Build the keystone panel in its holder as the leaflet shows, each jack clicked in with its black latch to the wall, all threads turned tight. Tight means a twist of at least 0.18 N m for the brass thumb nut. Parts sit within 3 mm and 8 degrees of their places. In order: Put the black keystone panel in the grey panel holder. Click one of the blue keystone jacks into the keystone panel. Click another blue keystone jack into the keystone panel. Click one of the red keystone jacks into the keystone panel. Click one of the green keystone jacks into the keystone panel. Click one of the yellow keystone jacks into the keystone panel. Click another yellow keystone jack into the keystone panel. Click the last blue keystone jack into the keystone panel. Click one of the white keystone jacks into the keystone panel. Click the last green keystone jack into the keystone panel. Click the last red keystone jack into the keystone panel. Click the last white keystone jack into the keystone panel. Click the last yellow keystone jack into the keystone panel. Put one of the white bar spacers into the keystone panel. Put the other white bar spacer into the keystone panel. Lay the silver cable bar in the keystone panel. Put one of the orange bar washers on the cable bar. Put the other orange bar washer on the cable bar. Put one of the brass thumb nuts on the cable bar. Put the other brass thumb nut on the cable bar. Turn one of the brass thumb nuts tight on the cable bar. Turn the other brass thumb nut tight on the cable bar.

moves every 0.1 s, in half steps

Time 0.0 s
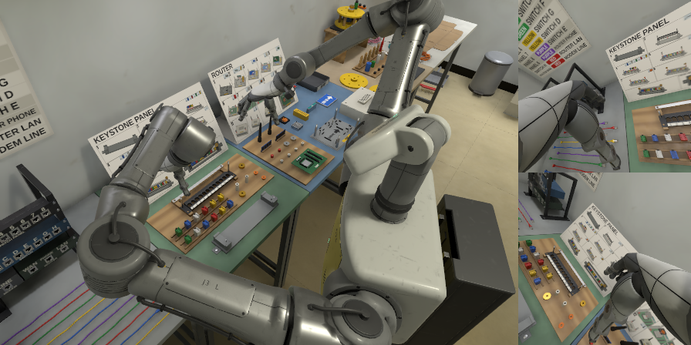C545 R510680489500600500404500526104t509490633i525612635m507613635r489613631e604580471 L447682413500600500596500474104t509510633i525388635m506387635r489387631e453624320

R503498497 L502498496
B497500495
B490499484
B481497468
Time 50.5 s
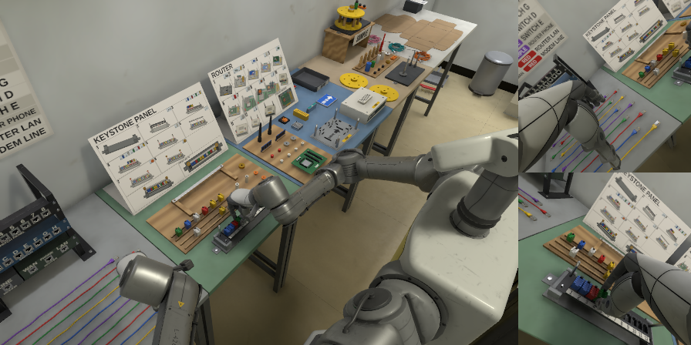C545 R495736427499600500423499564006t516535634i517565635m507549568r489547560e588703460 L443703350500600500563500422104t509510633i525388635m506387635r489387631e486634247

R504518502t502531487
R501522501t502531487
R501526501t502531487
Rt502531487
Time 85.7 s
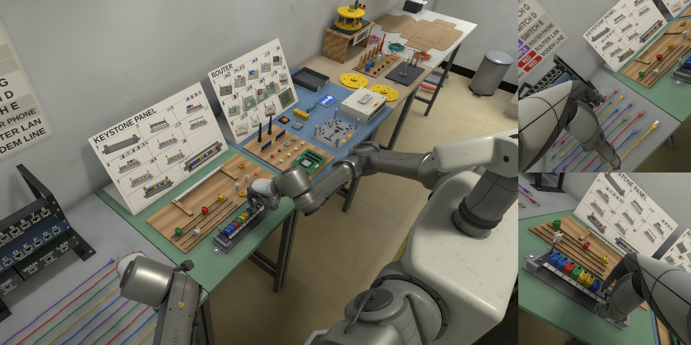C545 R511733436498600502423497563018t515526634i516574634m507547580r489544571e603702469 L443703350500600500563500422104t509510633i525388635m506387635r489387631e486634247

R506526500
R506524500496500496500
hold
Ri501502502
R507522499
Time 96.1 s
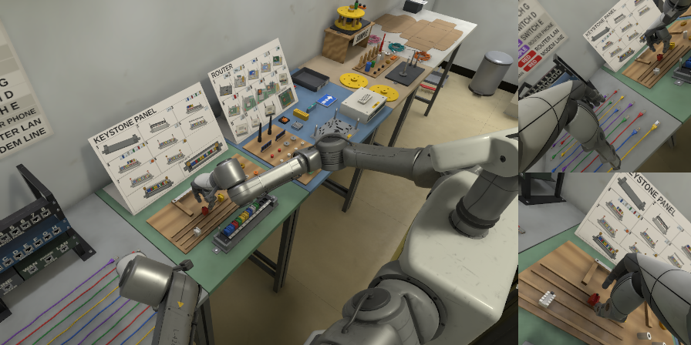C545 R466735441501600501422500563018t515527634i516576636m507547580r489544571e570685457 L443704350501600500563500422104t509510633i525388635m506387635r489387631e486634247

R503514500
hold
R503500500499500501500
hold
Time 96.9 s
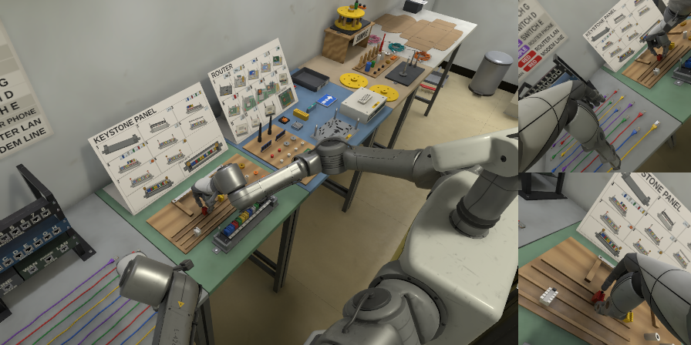C545 R465740441500600500422500563012t515530635i517570636m507547580r489544571e570688456 L443704350501600500563500422104t509510633i525388635m506387635r489387631e486634247

R501520501t501505500i500494500
R503510500t501505500i501494500
Ri501493500
Rt500507498i501492497
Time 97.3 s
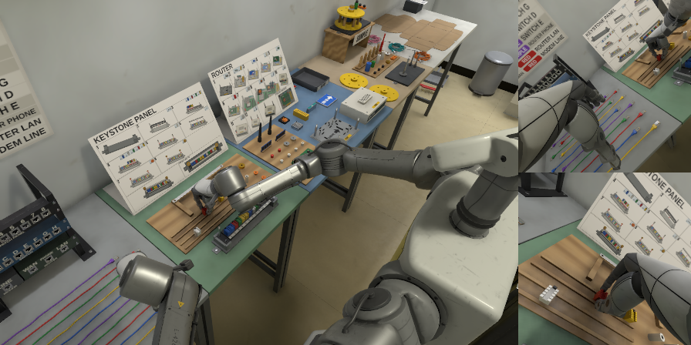C545 R465742441500600500422500563008t515532635i517566637m507547580r489544571e571689455 L443703350501600500563500422104t509510633i525388635m506387635r489387631e486634247

Rt502519493i503480492m500500497r500500498
Rt504531487i506470485r500500497
Rt504533485i506468484m500500496r500500497
Rt504533486i507468484m500500497r500500497
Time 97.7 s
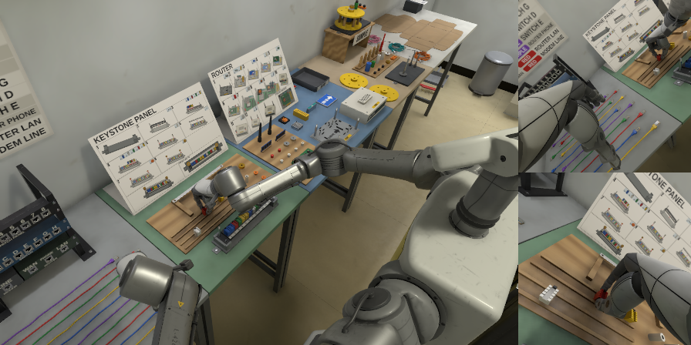C545 R465743442500600500422500563006t516534634i517564635m507547577r489544568e571689455 L443704350501600500563500422104t509510633i525388635m506387635r489387631e486634247

Rt504533486m500500497r500500497
Rt503533486m500500497r500500497
Rt504533486m500500497r500501497
R504494499t504533486m500500497r500501497e494492500
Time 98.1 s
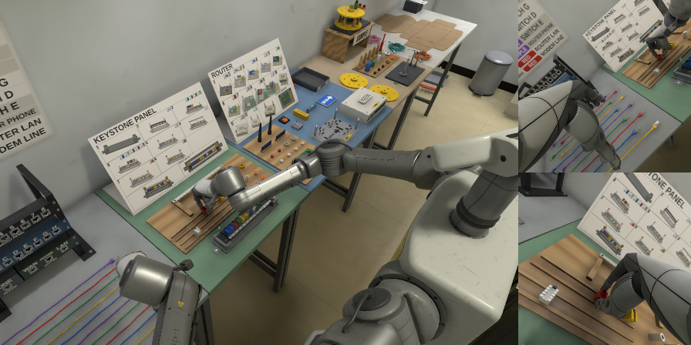C545 R465742442500600500422500563006t516534634i517564635m507548573r489544564e571689455 L443704350501600500563500422104t509510633i525388635m506387635r489387631e486634247

R504480499t504533486m500500497r500501497e493484504
R506460500t504533486m500500497
R513438502t504533486m500500497r500501498
R525426504t503533486m500501497
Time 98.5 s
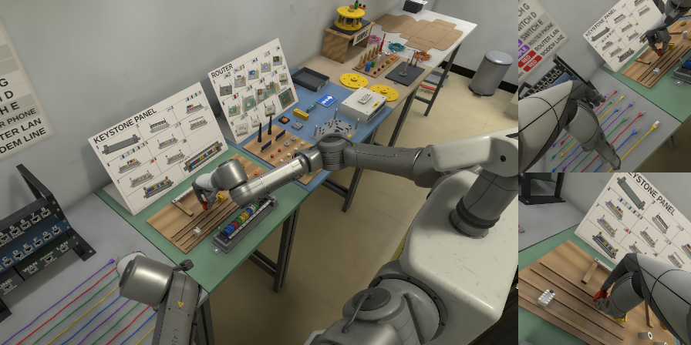C545 R467733442500600500422500563006t516534634i517564635m507548569r489545561e571685458 L443704350501600500563500422104t509510633i525388635m506387635r489387631e486634247

R555442510t503533486r500501499
R587468520t503533486e555498553
R603482523t503533486e573504558
R608484522t503533486e577504554
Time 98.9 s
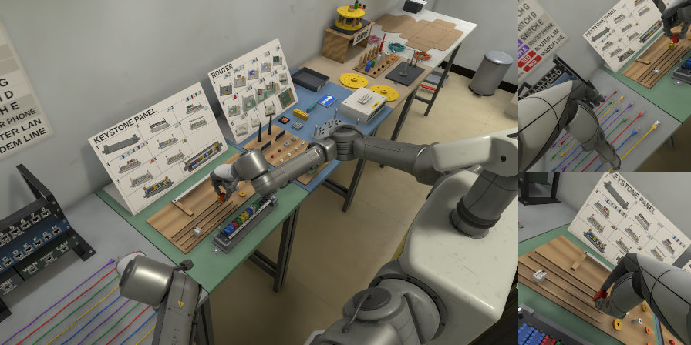C545 R484726445499600500422499563006t516534634i517564635m507549568r489546560e582684468 L443703350501600500563500422104t509510633i525388635m506387635r489387631e486634247

R608488517t503533486e576506547
R606492511t503533486
R596494506500502497500t503533486
R582498502t503533486
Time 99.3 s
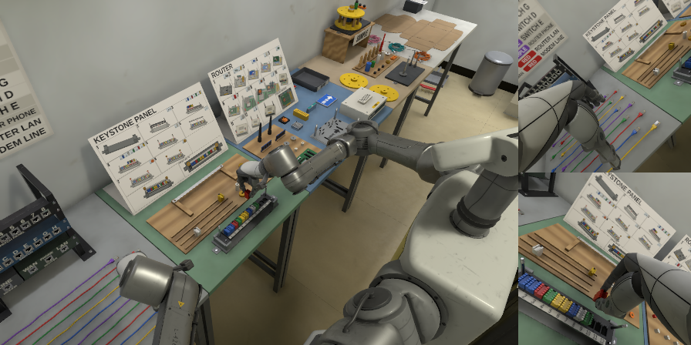C545 R504725447499600501423499563006t516534634i517564635m507549568r489546560e599686477 L443703350501600500563500422104t509510633i525388635m506387635r489387631e486634247

R564506500t503533486
R547512499t503533486
R528516499t503533486
R513516499t503533486
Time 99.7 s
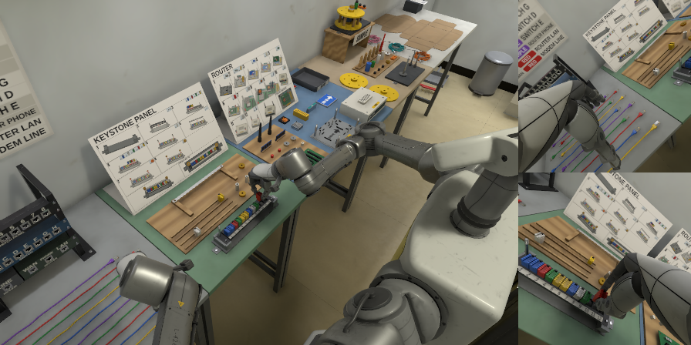C545 R512727447500600501423500563006t516534634i517564635m507549568r489546560e606688479 L443704350501600500563500422104t509510633i525388635m506387635r489387631e486634247

Rt503533486
R503502500t503533486
Rt503533486
Rt503533486
Rt503533486
R501504501499502501500t503533486
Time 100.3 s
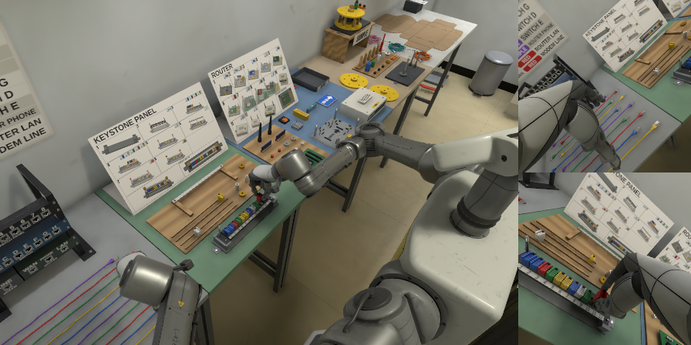C545 R512728447500600500423500563006t516534634i517564635m507549568r489546560e607689479 L443704350501600500563500422104t509510633i525388635m506387635r489387631e486634247

R500512503500504503500t503533486
R500522503t503533486e500506497
R503526500t503533486
R503522500t503533486
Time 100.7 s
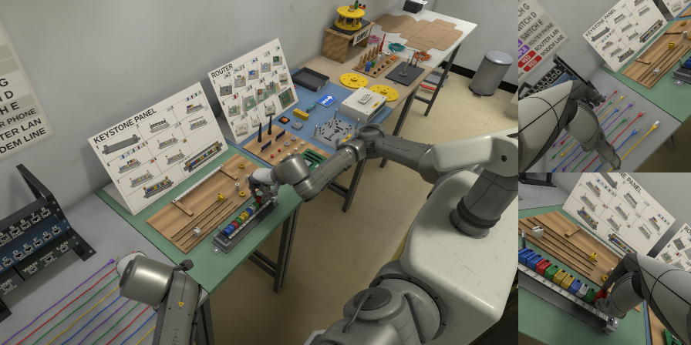C545 R512733447500600500424499565006t516534634i517564635m507549568r489546560e607691479 L443704350501600500563500422104t509510633i525388635m506387635r489387631e486634247

R503516500t503533486
R503514500t503533486
R503514500t503533486
R503514500t503533486
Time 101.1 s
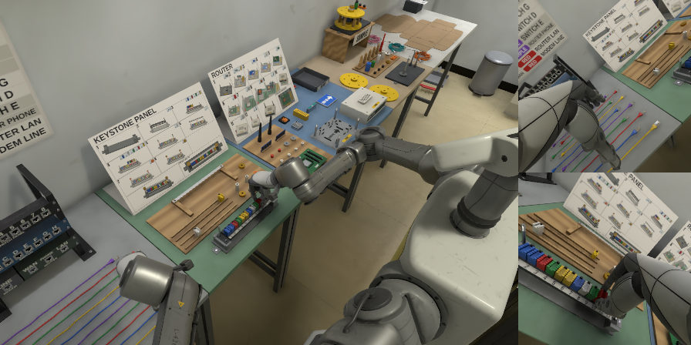C545 R512736447499600501424499565006t516534634i517564635m507549568r489546560e608692478 L443703350500600500563500422104t509510633i525388635m506387635r489387631e486634247

R503516500t503533486i506468484
R501520501t503533486
R503524503t503533486
Rt503533486
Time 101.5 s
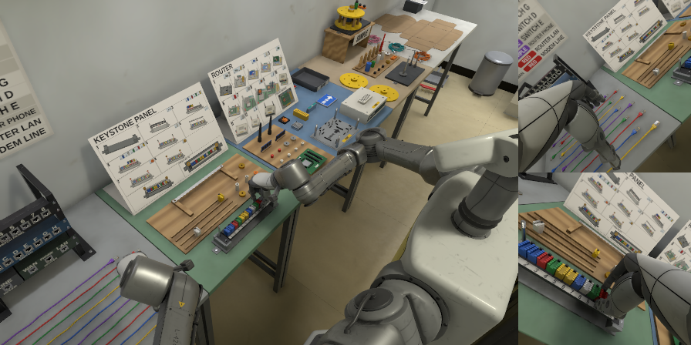C545 R512737447499600501424499565006t516534634i518564635m507549568r489546560e608694477 L444703350500600500563500422104t509510633i525388635m506387635r489387631e486634247

Rt504533486
Rt504533486
Rt504533486
Rt503525491i504475489
R503508500t501509498i501491497
R504500502t500499500i501500500
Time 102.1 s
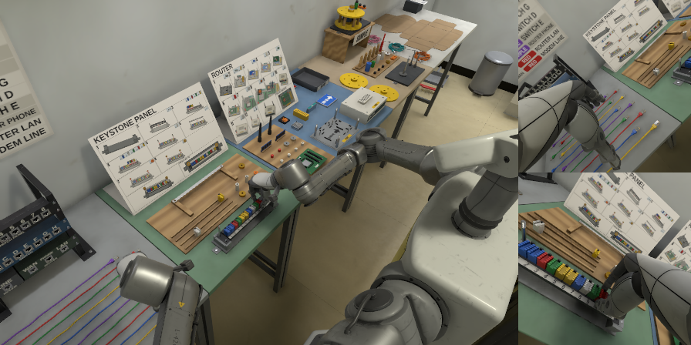C545 R512737447499600500424499565007t516533634i517564635m507549568r489546560e608694477 L443704350500600500563500422104t509510633i525388635m506387635r489387631e486634247

R504500502i501501500
R504496502
R504486499t500501500i500501500
R501472499t500498500i500503500
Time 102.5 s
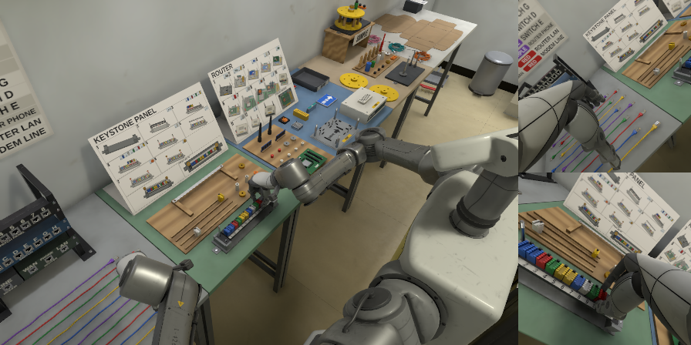C545 R512737447499600500424499565010t515531634i518566636m507549568r489546560e608693478 L443704350501600500563500422104t509510633i525388635m506387635r489387631e486634247

R493452498t499495500i499508500m500499503r500499503
R480438496t499494500i499508500m500500505r500498506e467466505
R451448487t500497500m500498508r500497507e442470492
R422470478m500499508r500499506e419478475
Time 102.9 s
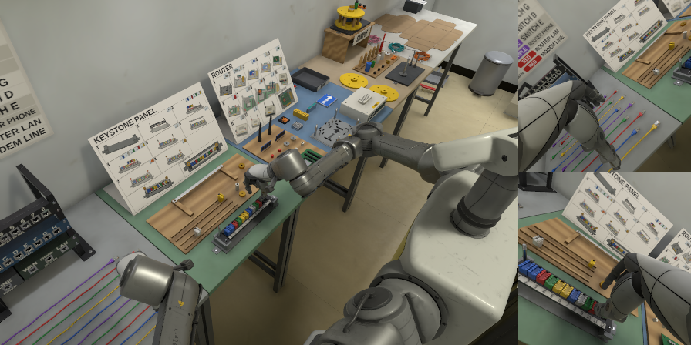C545 R507726446499600500424499565019t514526634i517575636m507548573r489544566e601688478 L443703350500600500563500422104t509510633i525388635m506387635r489387631e486634247

R407492470t500501500r500500505e409486460
R405502461r500500503
R411508451500498500500i499499500m500500502r500500502
R417512442
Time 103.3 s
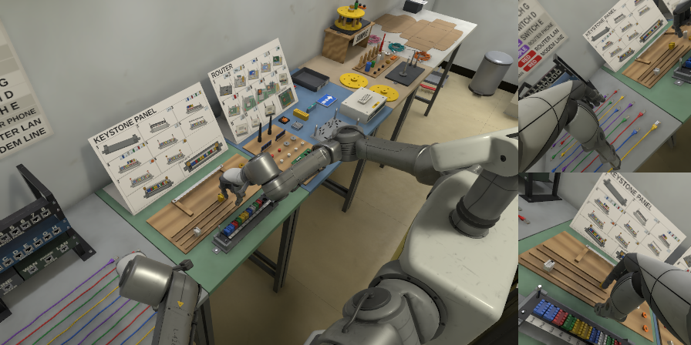C545 R487726438501600500424500564018t515527634i517575636m507547579r489543571e583686468 L443704350501600500563500422104t509510633i525388635m506387635r489387631e486634247

R422514438
R423514437500498503500e426496432
R427514439e432492432
R431516443501498501500e439490431
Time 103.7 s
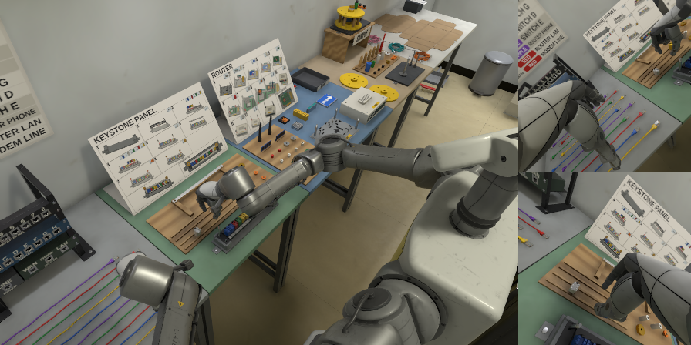C545 R470729426501600500423501564018t515527634i516575636m507547579r489544571e567685454 L443704350500600500563500422104t509510633i525388635m506387635r489387631e486634247

R449522457501498501500
R466528471
R485528486
R496520496
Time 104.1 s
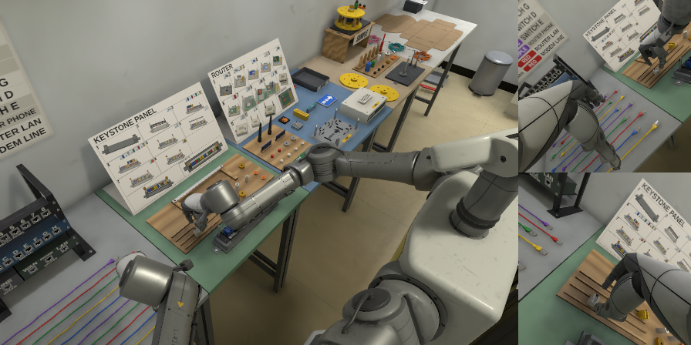C545 R461735419501600500422501563018t515527634i516575636m507547579r489544571e561686445 L443704350501600500563500422104t509510633i525388635m506387635r489387631e486634247

R503510500
hold
hold
hold
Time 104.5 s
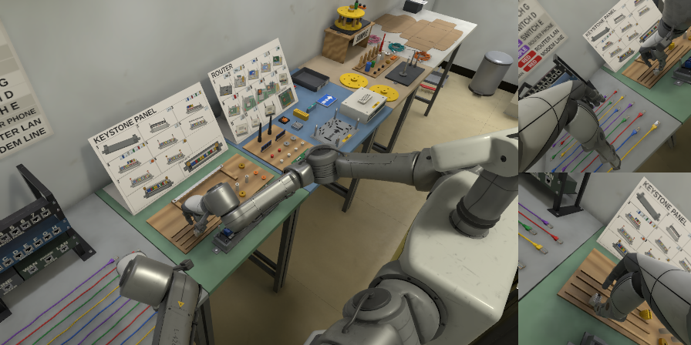C545 R461736419500600500422500563018t515527634i516575636m507547579r489544571e561687444 L443704350501600500563500422104t509510633i525388635m506387635r489387631e486634247

R504514499t500503500i500496500
R507528499500498500500t501505500i500494500
R506528500
R504518502t501504500i501494500
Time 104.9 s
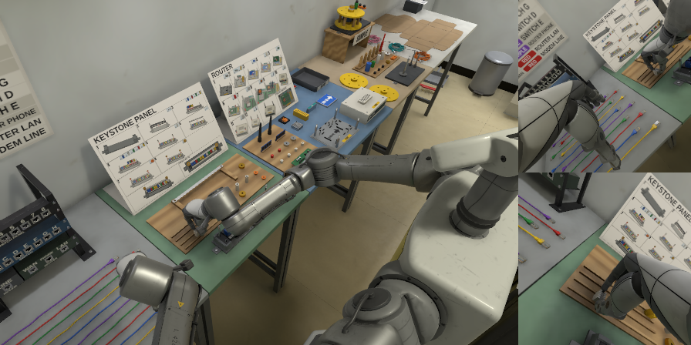C545 R462741419501600500422500562011t515531634i516569636m507547580r489544571e562689444 L443704350501600500563500422104t509510633i525388635m506387635r489387631e486634247

R503508500t501504500i501494500
Rt501504500i501494500
Rt500504499i500493498
Rt502517495i503481493m500500498r500500498
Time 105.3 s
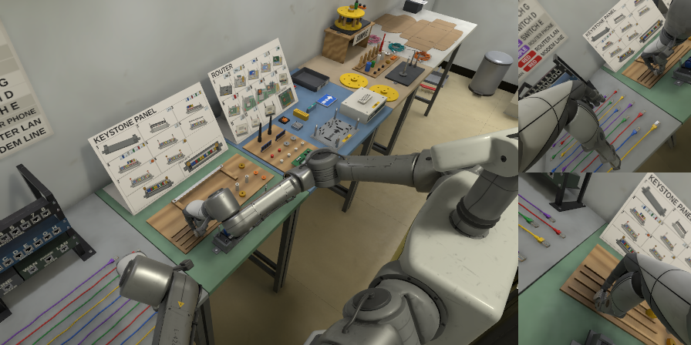C545 R462742419501600501422500562007t516533634i517566636m507547580r489544571e562690443 L443704350501600500563500422104t509510633i525388635m506387635r489387631e486634247

Rt503529488i505471486m500500496r500500497
Rt503533486i506468485r500500497
Rt504533486i506467484m500500497r500500497
R504498499t504532486m500500497r500500497
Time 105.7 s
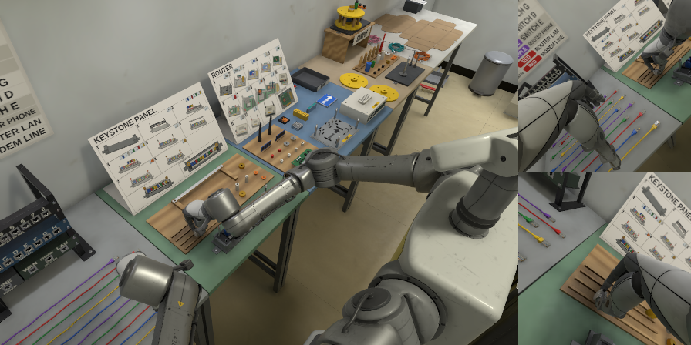C545 R462742419501600501422500562005t516535634i517565635m507547575r489544567e562690443 L443704350501600500563500422104t509510633i525388635m506387635r489387631e486634247

Rt504532486i506467484m500500497r500500497
Rt504532486m500500497r500500497
R503496500t504532486m500500497r500501497
R503478500t504532486m500500497r500501497
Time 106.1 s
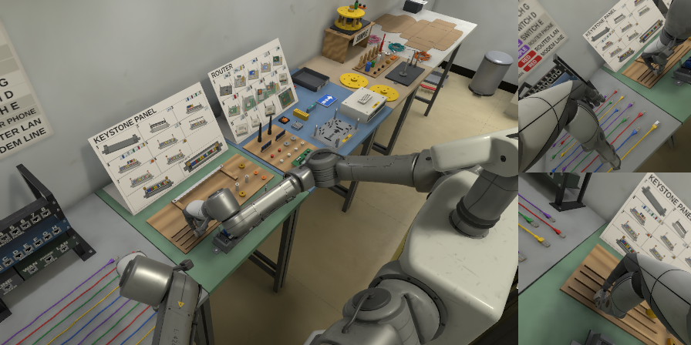C545 R462742419501600500422500562005t516535634i517565636m507547571r489544563e562690443 L443704350501600500563500422104t509510633i525388635m506387635r489387631e486634247

R504456502t503532486m500500497
R514436509t503532486m500501497r500501498e499470523
R527430519t503532486e508468536
R551448540t503532486m500501499r500501499e532484554
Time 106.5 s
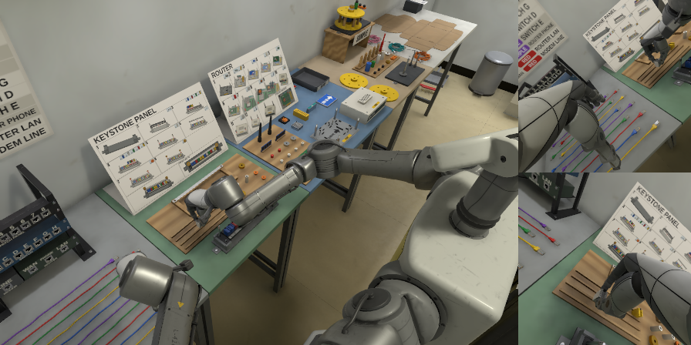C545 R465730421500600501422500562006t516535634i517565636m507548568r489546561e563685449 L443704350501600500563500422104t509510633i525388635m506387635r489387631e486634247

R574470560t503532486r500501499e557500570
R586484573t503532486e572508575
R589486574t503532486e576506571
R589488571t503532486e581502567
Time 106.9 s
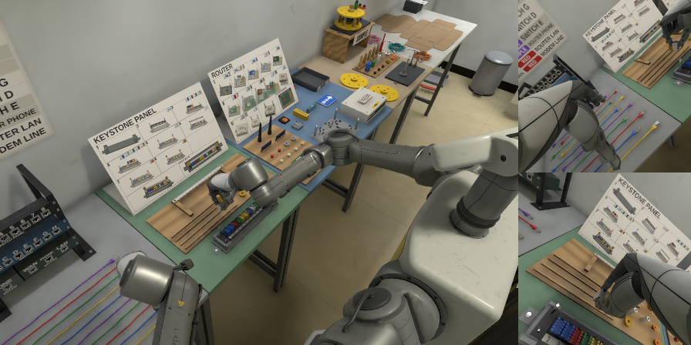C545 R482726436500600500422499562006t516535634i517565636m507548568r489546560e577686464 L443703350501600500563500422104t509510633i525388635m506387635r489387631e486634247

R591488567t503532486e583498563
R597492558t503532486e586500558
R599496549t503532486e588502551
R595496539500502500500t503532486e583502539
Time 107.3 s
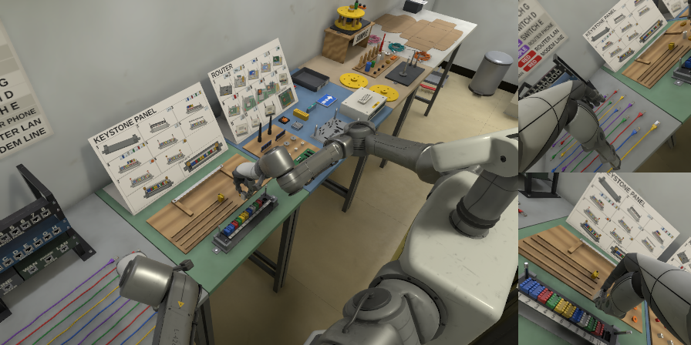C545 R502725447499600501422499562006t516535634i517565636m507548568r489546560e596686476 L443704350501600500563500422104t509510633i525388635m506387635r489387631e486634247

R588498527t503532486e572500530
R570506516t503532486
R550512512t503532486
R528514507t503532486
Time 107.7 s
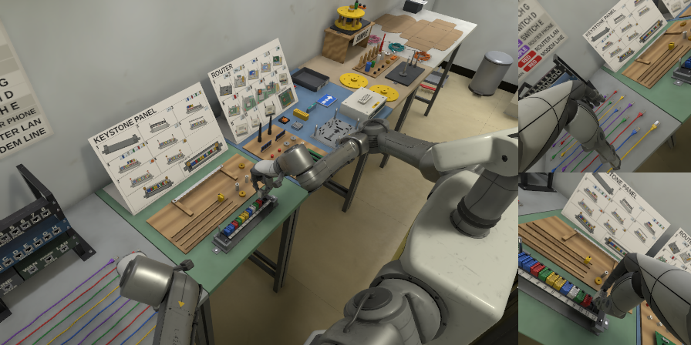C545 R514726450499600501422499563006t516535634i517565636m507548568r489546560e609687481 L443704350501600500563500422104t509510633i525388635m506387635r489387631e486634247

R514516504t503532486
Rt503532486
R504504502499502499500t503532486
Rt503532486
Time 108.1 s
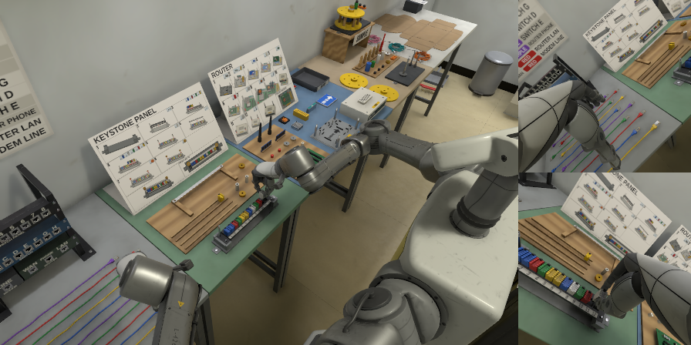C545 R515728451500600500423500563006t516535634i517565636m507548568r489546560e611688481 L443704350501600500563500422104t509510633i525388635m506387635r489387631e486634247

Rt503532486
Rt503532486
R503506497t503532487
R503514497t503532487
R503520500t503532486
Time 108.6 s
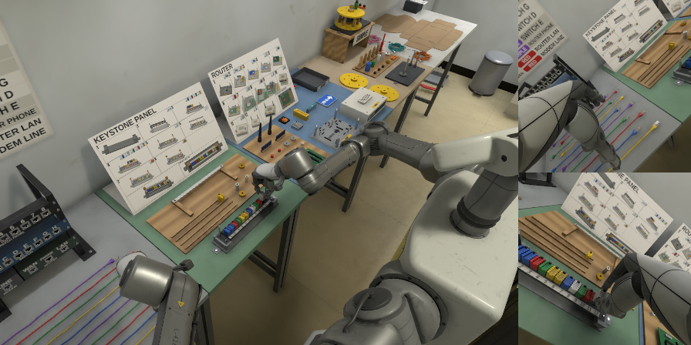C545 R515730450500600500423500563006t516535634i517565636m507548568r489546560e611689481 L443704350501600500563500422104t509510633i525388635m506387635r489387631e486634247

R504522502501502501500t503532486
R504522502t503532486
R503518500t503532486
R501514501t503532486
